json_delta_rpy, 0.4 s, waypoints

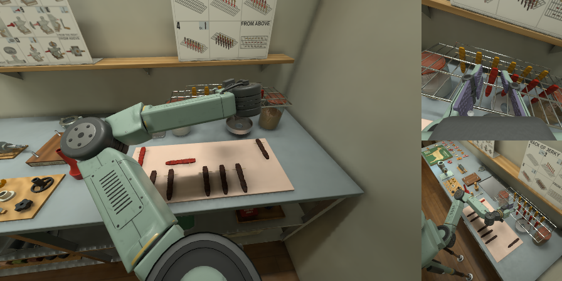R 776 -117 233, 94 6 -33, 14 -96 22, 38. Base. Head -6 43. Camera 238 -9 476, 73 -8 -68, -11 -99 0

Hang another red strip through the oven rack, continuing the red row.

{"arm": {"position": {"x": -80.5, "y": 32.8, "z": 15.8}, "rotation": {"roll": -40.0, "pitch": 19.4, "yaw": 15.5}}, "base": {"forward": -0.1, "left": -0.1, "turn_left": 0.0}}
